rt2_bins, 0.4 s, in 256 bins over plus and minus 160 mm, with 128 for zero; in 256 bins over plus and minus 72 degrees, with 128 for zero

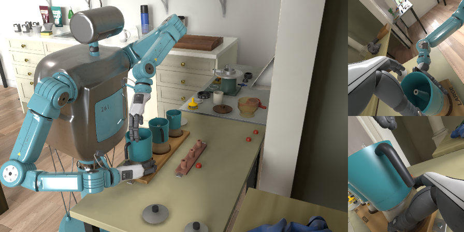R 373 -136 44, -24 92 -30, 97 25 0, 85, tips 16 -2 125, 24 97 126, 7 99 125. L 372 -135 189, 0 1 -100, -32 95 0, 96, tips 16 16 121, 21 -110 122, 4 -110 123. Base. Camera 937 -996 740, -39 81 -44, 90 43 -2

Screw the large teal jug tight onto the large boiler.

0 128 128 128 128 128 128 67 128 128 128 128 128 128 128 128 128 130 128 128 129 127 194 0 128 128 128 128 128 128 128 128 128 128 128 128
